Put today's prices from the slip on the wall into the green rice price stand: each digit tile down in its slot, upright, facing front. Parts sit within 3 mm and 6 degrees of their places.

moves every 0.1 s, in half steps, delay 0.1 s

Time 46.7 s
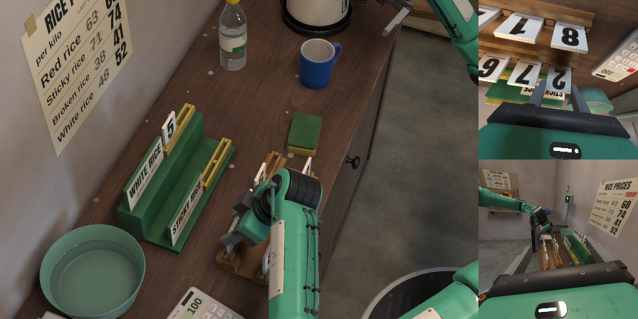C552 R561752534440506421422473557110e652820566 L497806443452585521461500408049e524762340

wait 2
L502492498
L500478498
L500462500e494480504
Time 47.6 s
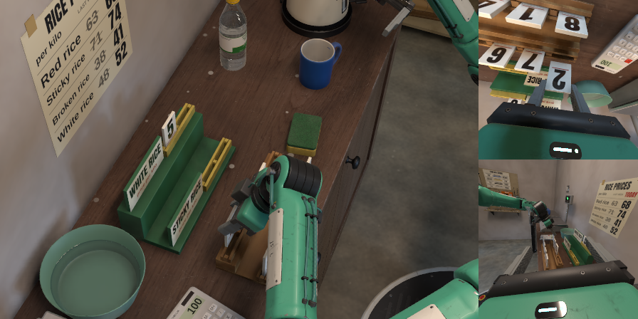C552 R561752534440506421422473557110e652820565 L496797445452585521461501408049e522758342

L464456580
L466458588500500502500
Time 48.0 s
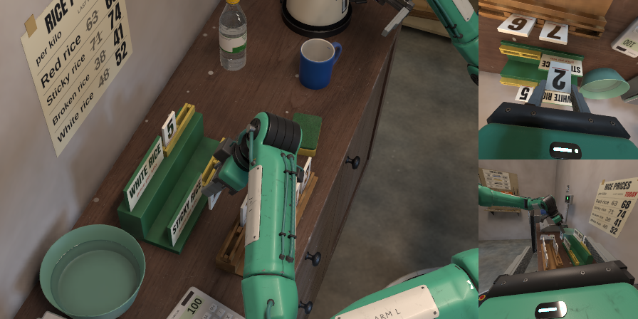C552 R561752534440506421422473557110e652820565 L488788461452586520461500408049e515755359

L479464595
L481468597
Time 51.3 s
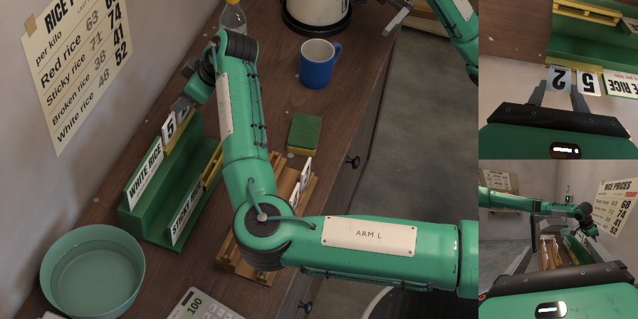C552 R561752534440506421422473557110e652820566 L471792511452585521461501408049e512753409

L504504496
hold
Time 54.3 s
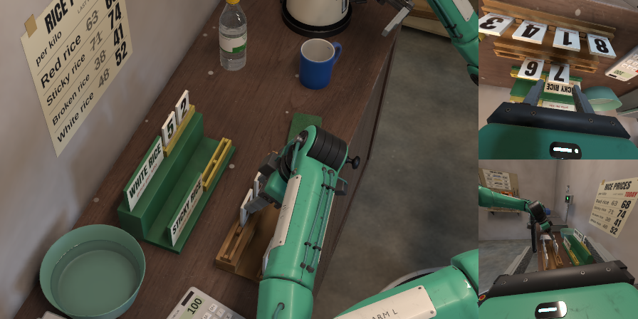C552 R561752534440506421422473557110e652820566 L509798457454587519462500408060e516760357

L500500498
L494510500
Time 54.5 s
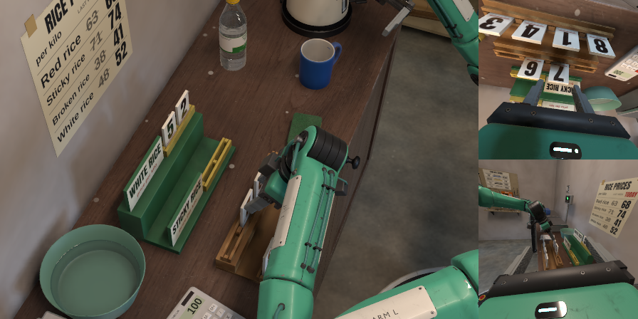C552 R561752534440506421422473557110e652820566 L509798457454587519462500408060e516760357

L488520503
L484526505
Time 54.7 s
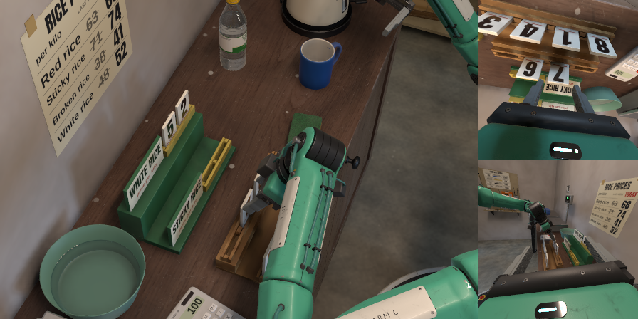C552 R561752534440506421422473557110e652820566 L508799457454587519462500408060e516760357

L484528505
L488524503
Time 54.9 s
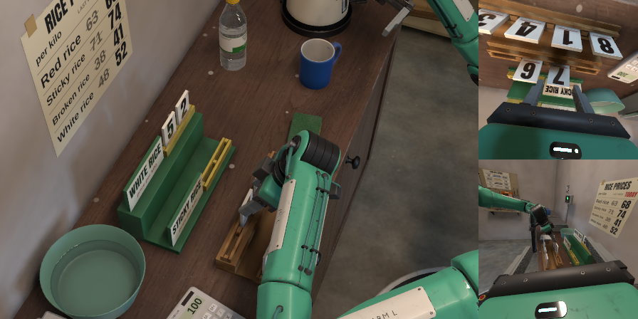C552 R561752534440506421422473557110e652820566 L506803458454587519462500408060e517762357

L492520502
L496512500
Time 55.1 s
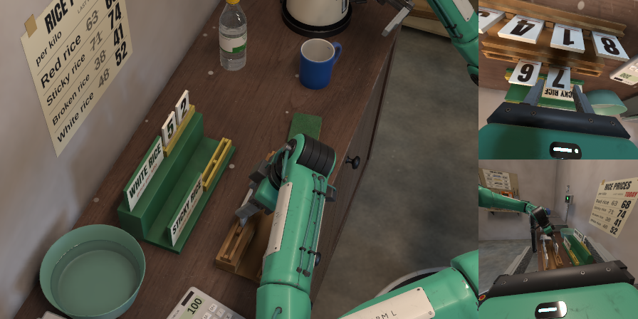C552 R561752534440506421422473557110e652820566 L505805458454587519462500408060e517763357

L498502500
hold
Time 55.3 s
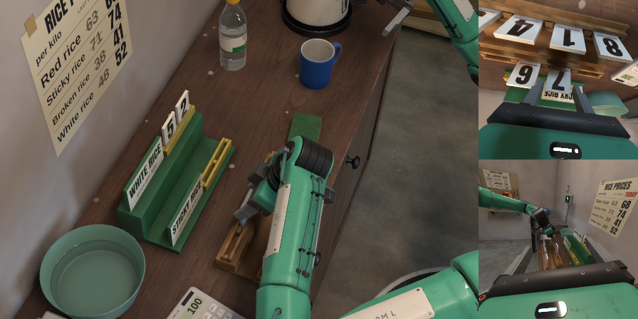C552 R561752534440506421422473557110e652820566 L504807458454587519462500408060e517764357

L502496500500502500478
L502498498
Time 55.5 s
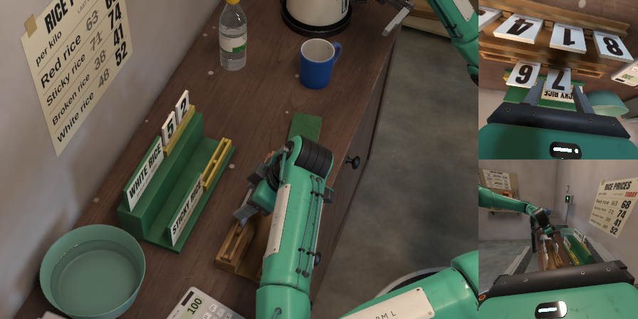C552 R561752534440506421422473557110e652820566 L504806458454587519462500408060e517764357

hold
hold
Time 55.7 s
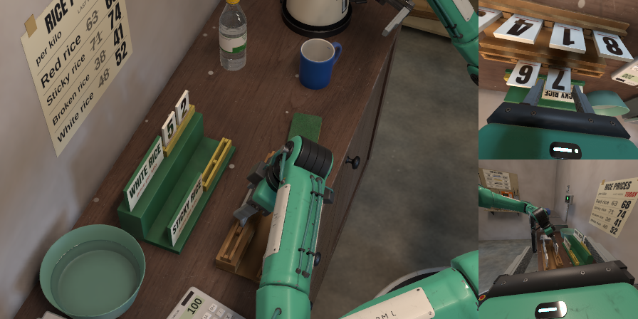C552 R561752534440506421422473557110e652820566 L504806458454587519461500408060e517764357

hold
hold
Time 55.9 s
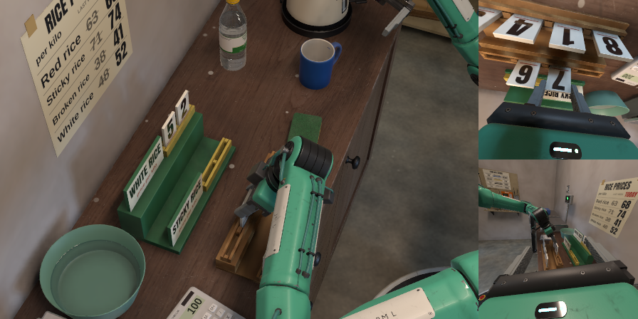C552 R561752534440506421422473557110e652820566 L504806458454587519461500408049e517764357

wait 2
L502496500
L502486500
L502472500
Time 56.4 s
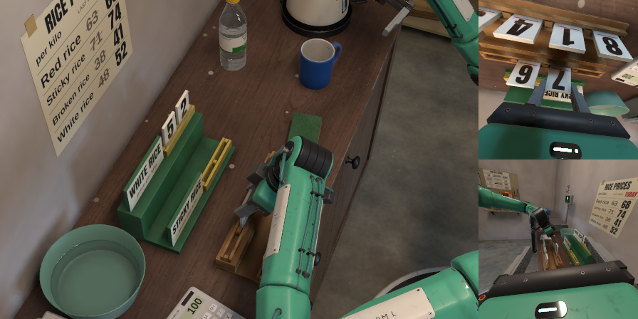C552 R561752534440506421422473557110e652820566 L504806458454587519461500408049e517764357

L500460500
L496456506
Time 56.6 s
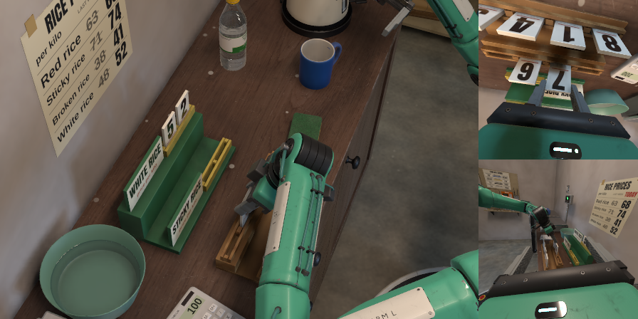C552 R561752534440506421422473557110e652820566 L504803459454587519461500408049e517763357

L481454525500498500500
L468458548e480476549
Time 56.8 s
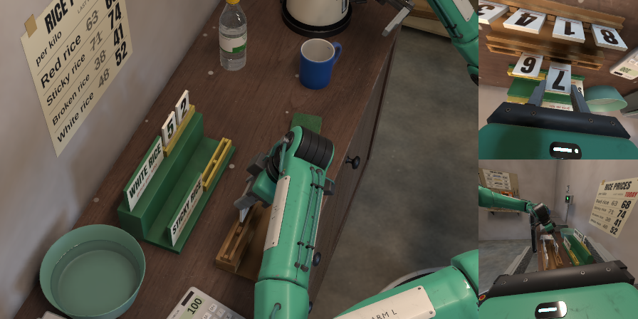C552 R561752534440506421422473557110e652820566 L504799459454587519461500408049e516761358

L459472568e479482565
L456488578e482490575
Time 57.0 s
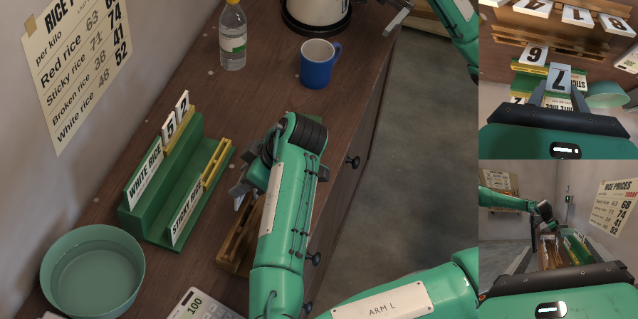C552 R561752534439506421422473557110e652820565 L500795464455587519462500408049e514758363

L454508580
L456524576
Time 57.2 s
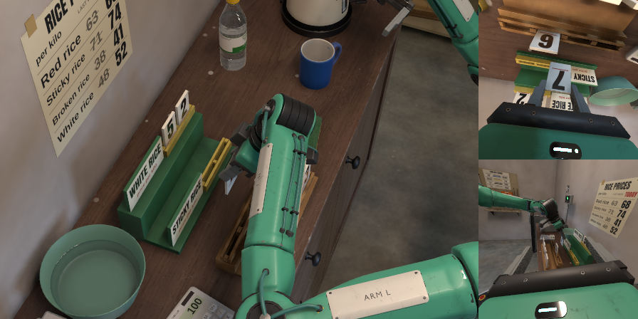C552 R561752534439506421422473557110e652820565 L495793473455587519462500408049e512757372

L459536564
L464542546
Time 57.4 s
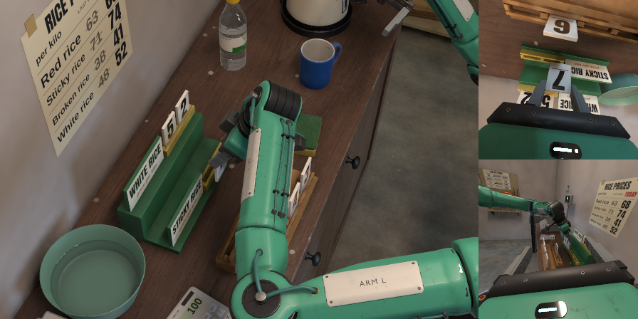C552 R561752534440506421422473557110e652820566 L490796482455587518462500408049e511758380

L477538525
L491528510
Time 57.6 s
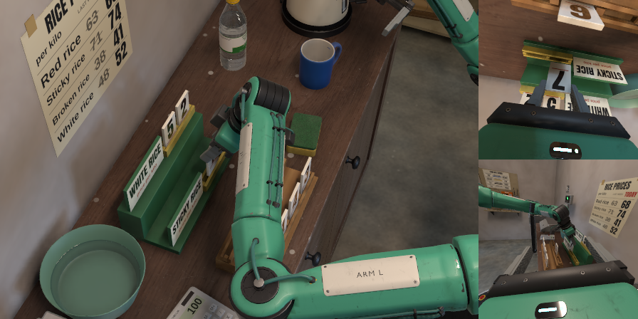C552 R561752535440506421422473557110e652820566 L486801487455587518462500408049e511760385

L498516500
hold
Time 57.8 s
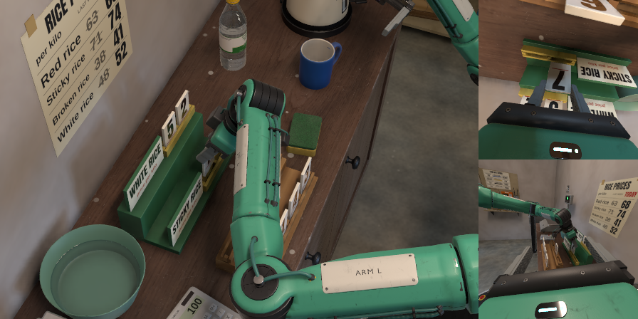C552 R561752534440506421422473557110e652820566 L485804489455587519462500408049e512762386

hold
hold
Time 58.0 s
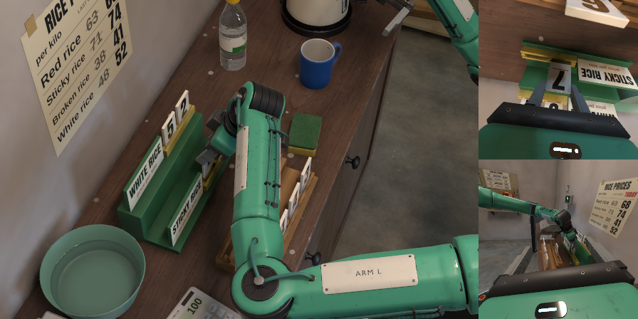C552 R561752534440506421422473557110e652820566 L484805489455587519462500408049e512762386

L502500496
L504504496
L504508496502500502500
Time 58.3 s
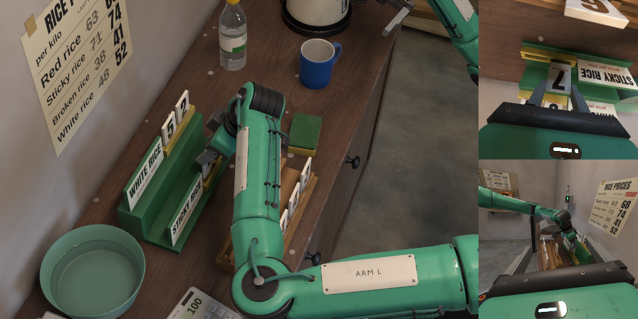C552 R561752534440506421422473557110e652820566 L485805489455587519462500408049e512762386

L502510496
L502510496
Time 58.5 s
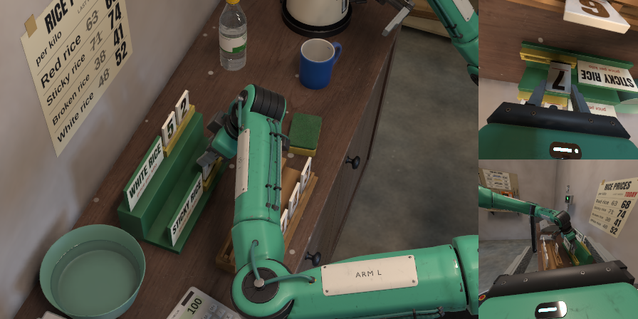C552 R561752534440506421422473557110e652820566 L485806488454587520462501408049e512763386

L502510498
L502510498
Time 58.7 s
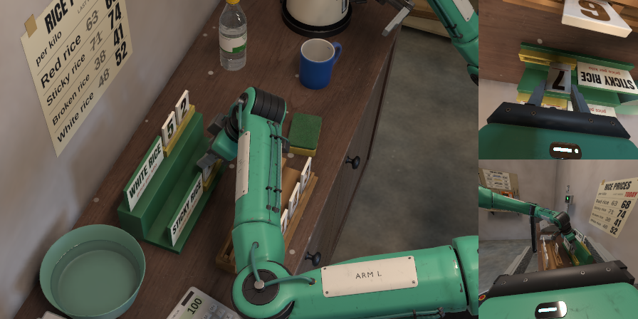C552 R561752534440506421422473557110e652820566 L485807488454586520462501408049e512764385

L502510498
L502508498e500498500
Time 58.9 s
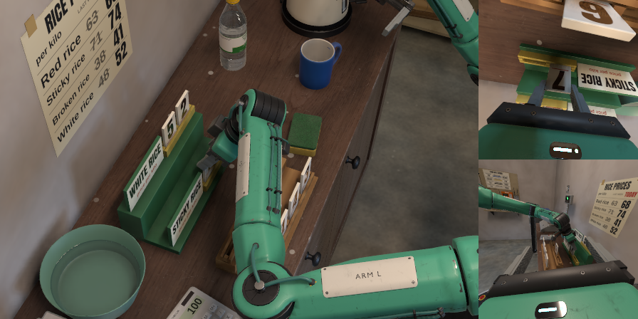C552 R561752534440506421422473557110e652820566 L485809488454586520462501408049e512765385

L502508498500500498500
L502508498
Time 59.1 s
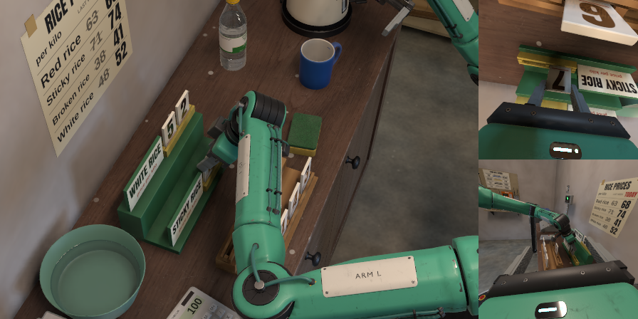C552 R561752534440506421422473557110e652820565 L485810488454586520462501408049e512765385

L502512498
L502508496
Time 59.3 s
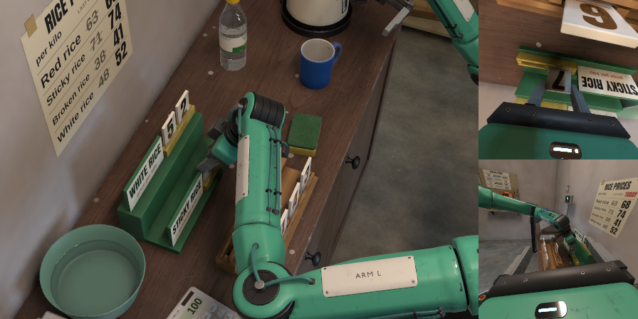C552 R561752534440506421422473557110e652820565 L485811488454587520462501408049e512765385

hold
hold
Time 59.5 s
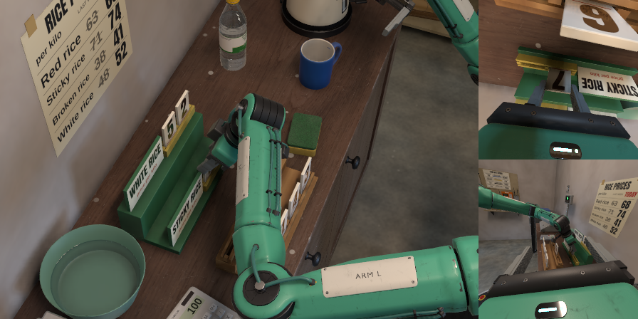C552 R561752534440506421422473557110e652820565 L485812488454587520462501408049e513765385

L502498498
hold
L502498498500500500500
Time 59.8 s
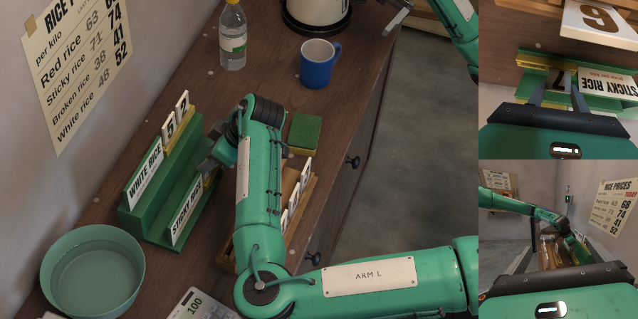C552 R561752534440506421422473557110e652820565 L485812488454587520462501408049e513765385

hold
L502498498500500500510
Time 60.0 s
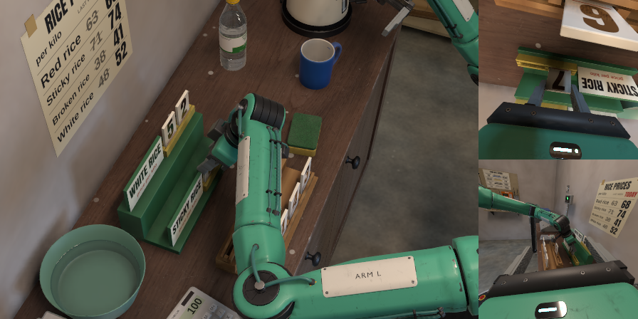C552 R561752534440506421422473557110e652820565 L485812488454587520462501408049e513765385

L502498498500500500504
hold
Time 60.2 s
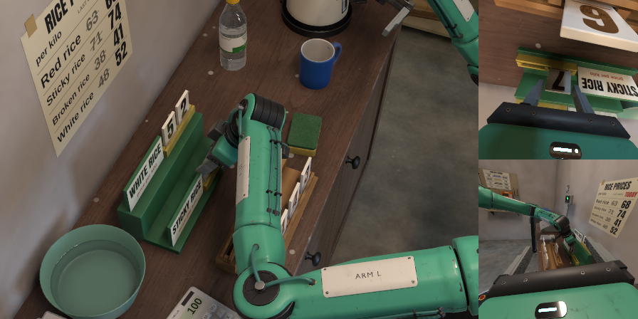C552 R561752534440506421422473557110e652820565 L485812488454587520462500408057e513765385

hold
L502494496
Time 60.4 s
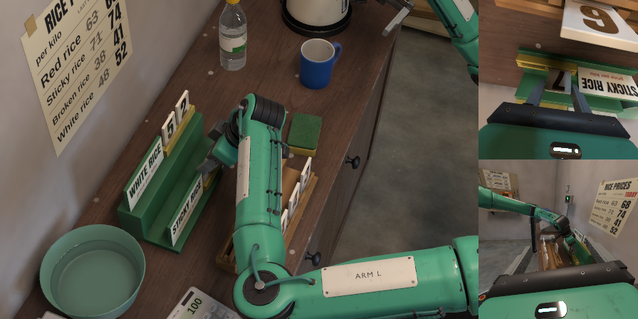C552 R561752534440506421422473557110e652820565 L485812488454587520462500408053e513765385

L510484493
L518470491
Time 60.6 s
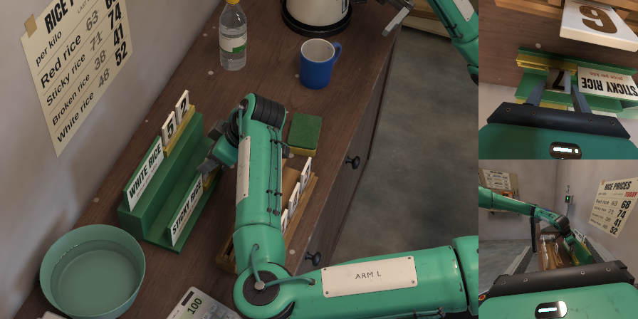C552 R561752534440506421422473557110e652820565 L485811488454587520462500408053e513765385

L525460487
L537456482500500500507
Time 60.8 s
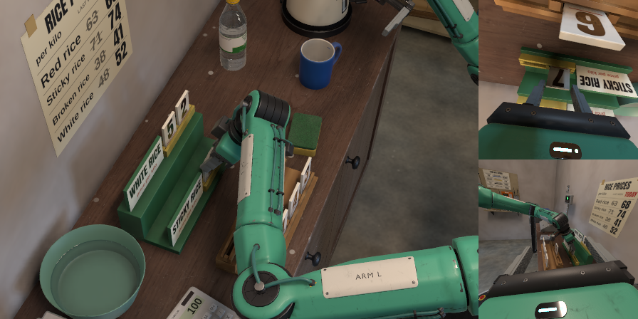C552 R561752534440506421422473557110e652820565 L487807487454587520461500408053e512764385

L559458473
L574462464500500498500e499486478
